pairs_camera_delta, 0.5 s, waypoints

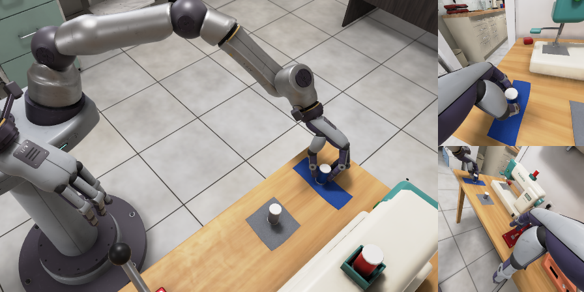R -263 87 662, 0 63 78, 94 25 -21, 106, tips 16 -12 136, 28 115 137, 5 116 138, -18 116 134. L 268 71 946, -12 92 37, -97 -19 16, 21, tips 17 -31 137, 24 -68 137, 6 -70 138, -13 -64 133. Camera 815, 0 -63 -78

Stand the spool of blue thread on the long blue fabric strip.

R: position x=+0 y=+0 z=+0 | L: position x=-1 y=+2 z=+2 rotation rx=+0.1 ry=-0.1 rz=+0.1 grip=+4 thumb thumb_x=+0 thumb_y=+3 thumb_z=+0 index index_x=+0 index_y=-1 index_z=+0 middle middle_x=+0 middle_y=-2 middle_z=+0 ring ring_x=+0 ring_y=-3 ring_z=+0
